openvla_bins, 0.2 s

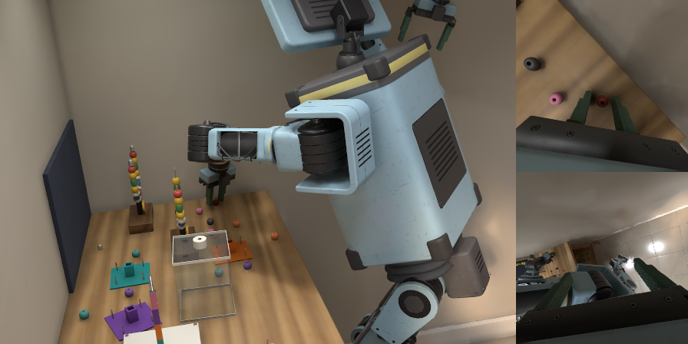R 469 -377 1614, -23 82 53, 97 18 16, 110. L -138 88 1807, -12 84 53, 73 -29 62, 37. Base. Camera 765, -6 -93 -37

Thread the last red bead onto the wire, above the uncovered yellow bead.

128 128 128 128 128 128 255 128 129 129 128 128 128 86 128 128 128
